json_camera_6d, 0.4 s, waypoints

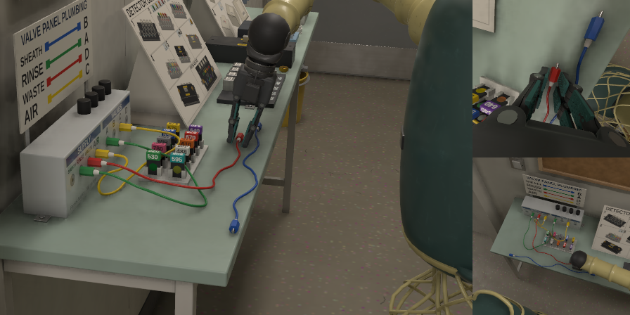R 9 -51 1710, -26 88 40, 95 30 -4, 21. Camera 628, 4 -92 -38
{"arm": {"position": [0.009, -0.051, 1.710], "rotation": [0.153, -0.375, 0.914, 0.954, 0.296, -0.038], "gripper": 0.021}}

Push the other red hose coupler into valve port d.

{"arm": {"position": [0.009, -0.050, 1.710], "rotation": [0.153, -0.377, 0.914, 0.954, 0.297, -0.037], "gripper": 0.000}}
